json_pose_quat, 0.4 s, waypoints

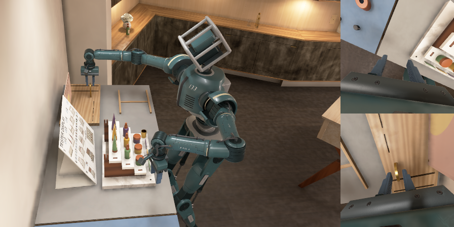R 501 -590 105, 2 0 -100, 97 -24 1, 28. L 418 342 149, 0 0 -100, 0 -100 0, 54. Base. Camera 860 1216 1188, -39 -72 -58, -91 41 10
{"right": {"position": [0.501, -0.590, 0.105], "rotation": [0.004, 0.787, 0.617, 0.007], "gripper": 0.028}, "left": {"position": [0.418, 0.342, 0.149], "rotation": [0.000, -1.000, 0.002, -0.001], "gripper": 0.054}, "base": [0.000, 0.000, 0.000]}

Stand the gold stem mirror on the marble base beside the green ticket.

{"right": {"position": [0.501, -0.590, 0.070], "rotation": [0.004, 0.789, 0.614, 0.003]}, "left": {"position": [0.419, 0.342, 0.149]}}
